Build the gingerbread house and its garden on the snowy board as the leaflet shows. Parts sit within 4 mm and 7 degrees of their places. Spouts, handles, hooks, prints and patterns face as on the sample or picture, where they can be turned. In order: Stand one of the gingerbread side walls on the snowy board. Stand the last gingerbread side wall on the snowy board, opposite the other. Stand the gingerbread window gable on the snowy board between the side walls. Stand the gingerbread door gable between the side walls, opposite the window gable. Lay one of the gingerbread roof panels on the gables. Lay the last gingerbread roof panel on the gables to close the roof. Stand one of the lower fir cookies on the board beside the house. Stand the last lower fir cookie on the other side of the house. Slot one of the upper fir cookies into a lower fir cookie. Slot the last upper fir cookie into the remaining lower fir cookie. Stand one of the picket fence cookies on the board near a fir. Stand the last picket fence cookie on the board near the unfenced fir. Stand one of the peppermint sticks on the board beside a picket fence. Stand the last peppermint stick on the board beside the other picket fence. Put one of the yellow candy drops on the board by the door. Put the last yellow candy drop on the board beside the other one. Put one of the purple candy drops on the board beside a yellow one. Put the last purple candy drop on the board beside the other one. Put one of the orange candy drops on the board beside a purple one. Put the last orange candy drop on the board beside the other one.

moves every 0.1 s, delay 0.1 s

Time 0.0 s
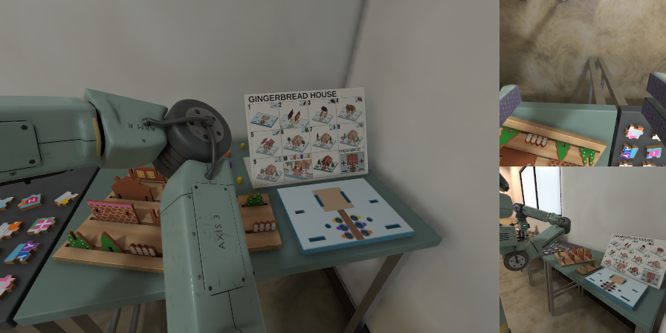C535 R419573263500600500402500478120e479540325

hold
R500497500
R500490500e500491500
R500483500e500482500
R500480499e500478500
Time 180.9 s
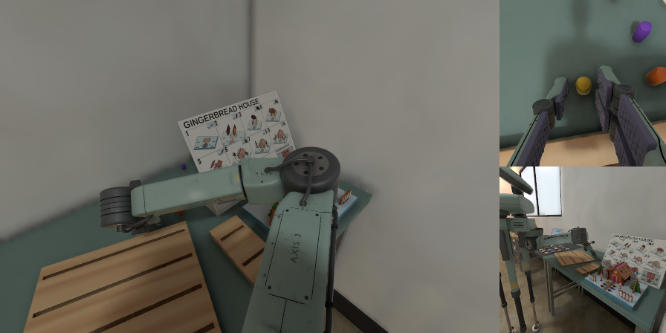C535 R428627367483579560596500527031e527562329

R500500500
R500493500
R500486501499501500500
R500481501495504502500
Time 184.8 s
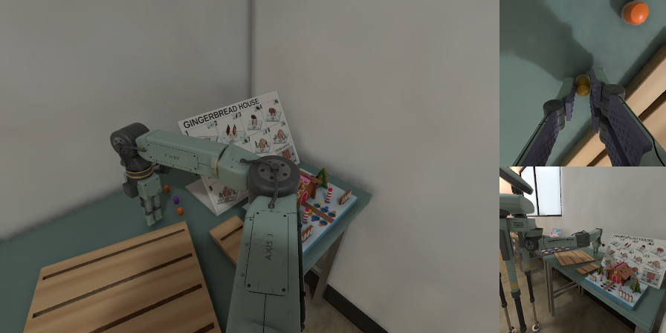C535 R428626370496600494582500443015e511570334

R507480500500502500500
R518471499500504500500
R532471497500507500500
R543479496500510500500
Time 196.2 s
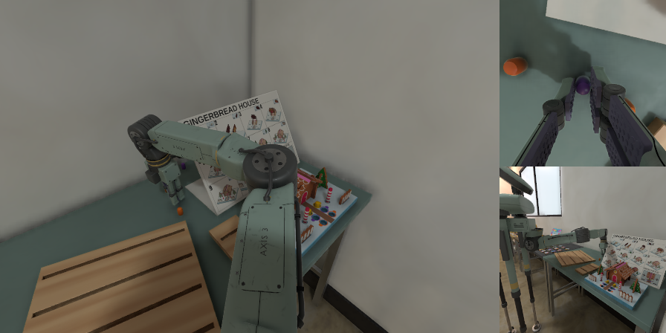C535 R440626390507599510582500443016e510563333

hold
hold
R500496500
R500489500
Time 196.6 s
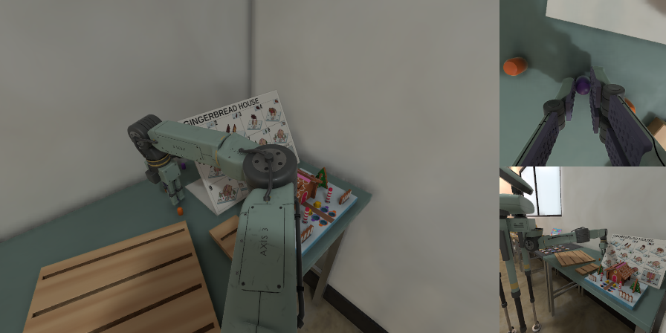C535 R440626390507599510582500443015e510563333

R494478497
R483469491
R472467482
R465472475
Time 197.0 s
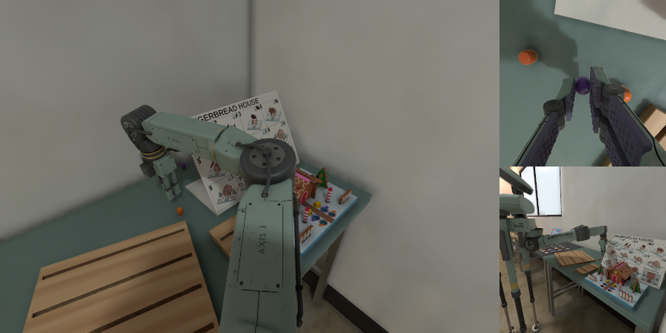C535 R436617389507599510582500443015e508559333

R465478468
R469483462
R483485458e500491497
R503487456
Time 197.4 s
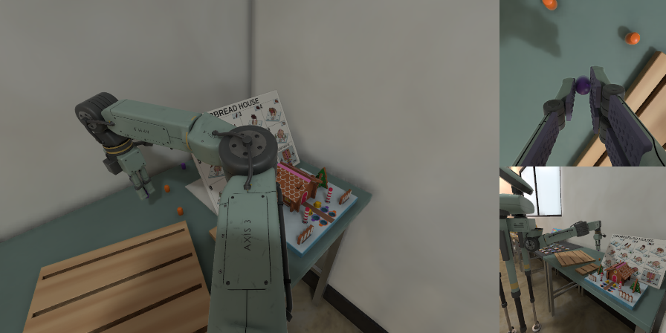C535 R422607375507599511582500443015e500553332

R524490461
R539492468
R547493474
R550493478
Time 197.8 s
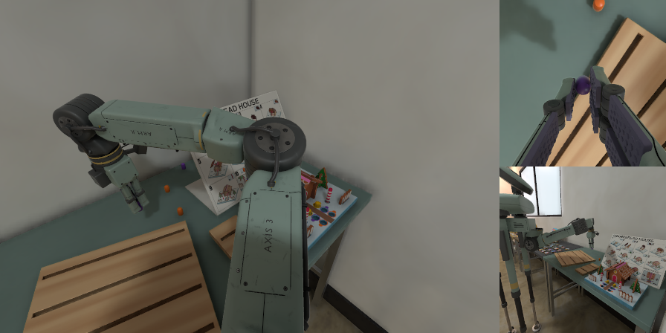C535 R429602358507599511582501443015e512548328

R552493482
R553494484
R555494487e549503476
R554494489e547506474
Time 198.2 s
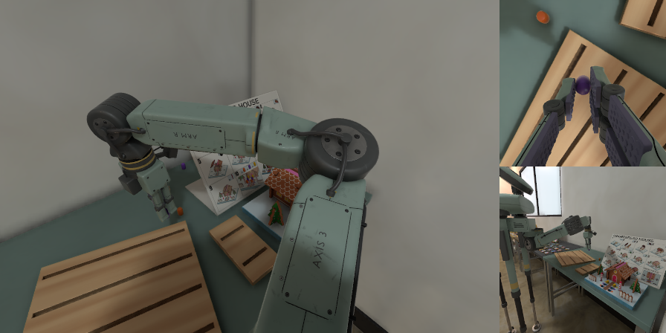C535 R451599350506599511582501443015e534546320

R554495491e544506471
R555495493e544507467
R555494495e540508466
R555494497499502499500e536507465
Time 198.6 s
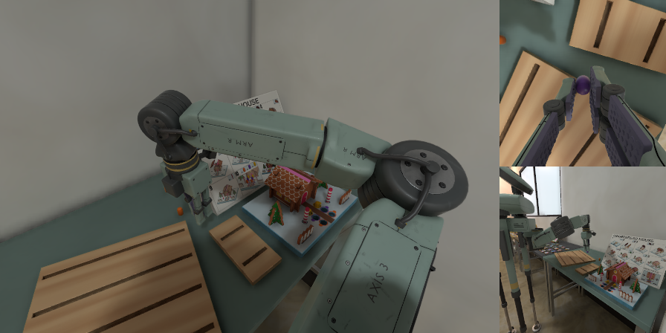C535 R474597345506599511582501443015e554548307

R555493499499507500500e532507465
R554493501499511500500e528506465
R554493504499515500500e524505466
R552492506499517500500
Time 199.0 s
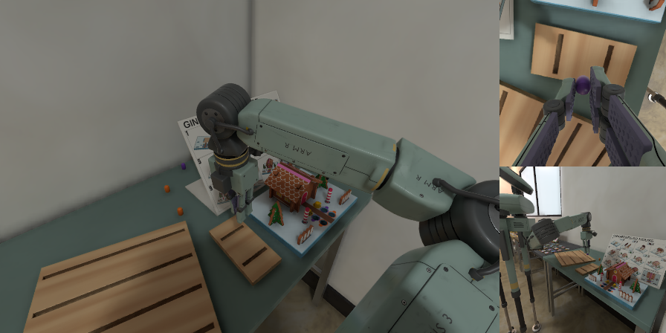C535 R498594344507599509577501436015e568552291

R552492510500518500500
R549492512500518500500
R546492516500518499500
R542492519500518499500
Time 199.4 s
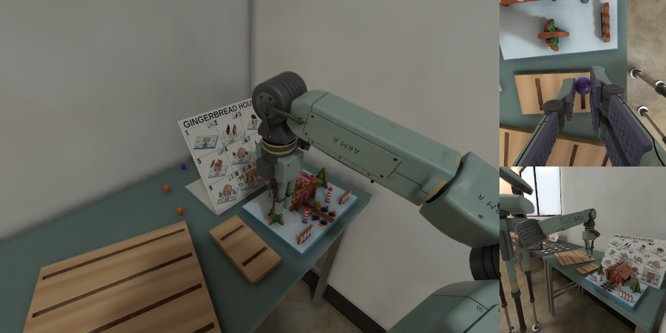C535 R520590348508600506557501418015e574552280

R541494522500519499500
R539496523500519499500
R538499527500519499500e497501508
R536504530501518499500
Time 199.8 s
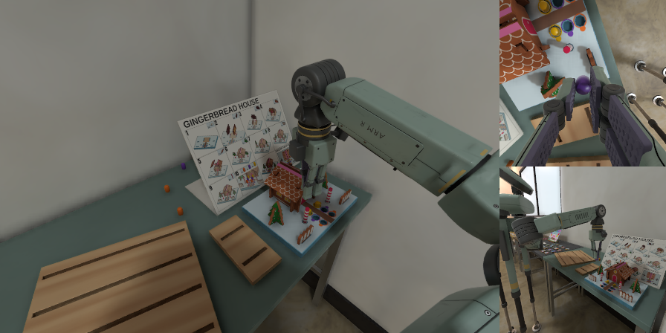C535 R538588357509600503532500405015e574550279

R534513532501518499500
R529523532501518499500
R523534529501518499500
R516543522501517498500
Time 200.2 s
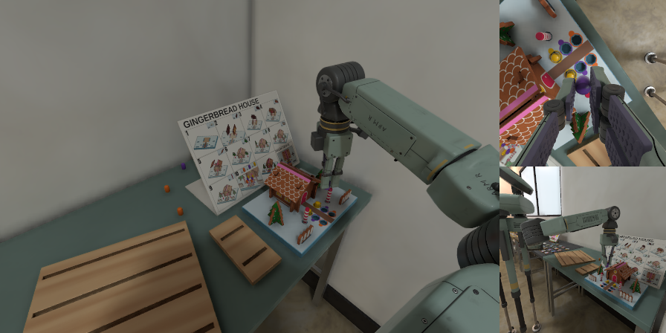C535 R553593370510599500505499400015e572553286

R510547515501514498500
R504545509501511499500
R501536504500507500500
R499524501500503500500
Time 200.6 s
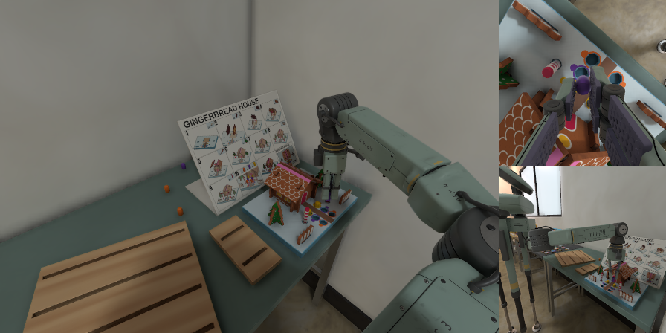C535 R558612376512599498483500401015e572561290

R499513500
hold
R500501500
hold
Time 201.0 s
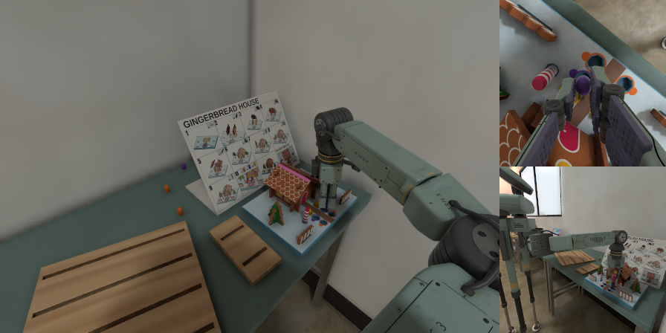C535 R558618377512599498481500402015e572564291

hold
R500502500
R500505500
R499507500
R500507500
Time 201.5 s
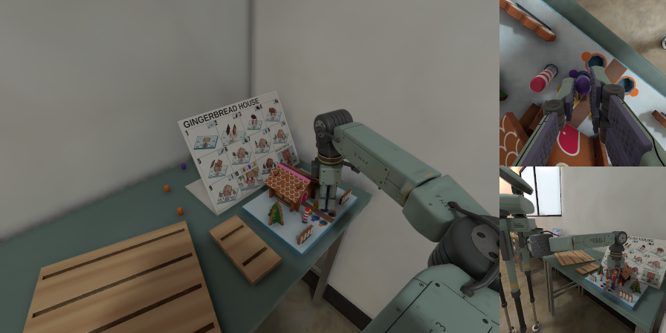C535 R558620377512599497481500402015e573565291

R500506500
R500506500
R500506500
R500505500
